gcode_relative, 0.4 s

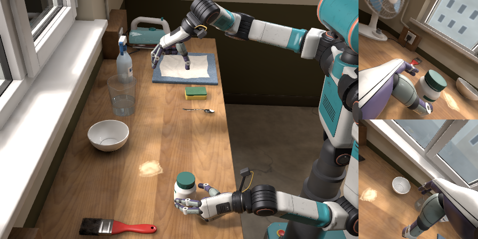R 619 -85 316, 0 0 -100, 100 0 0, 93, tips 15 -10 122, 24 103 119, 6 105 123, -9 32 78, -18 32 71. L 538 258 61, 66 -67 -34, -71 -70 0, 87, tips 15 2 123, 23 -100 120, 6 -101 123, -9 -31 77, -18 -32 69. Camera 584 1006 897, 0 -80 -59, -100 -2 3

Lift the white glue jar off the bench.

T1 G91 G1 X-0.4 Y-0.3 Z-0.4
T2 G91 G1 X16.0 Y-16.4 Z-4.6 A0.0 B0.0 C0.0 S86.5
T2 M100 (thumb) 0.0 2.0 -1.4
T2 M100 (index) -0.1 2.3 0.1
T2 M100 (middle) -0.1 2.6 -0.6
T2 M100 (ring) 0.0 -0.3 0.9
T2 M100 (little) -0.7 -0.3 1.4
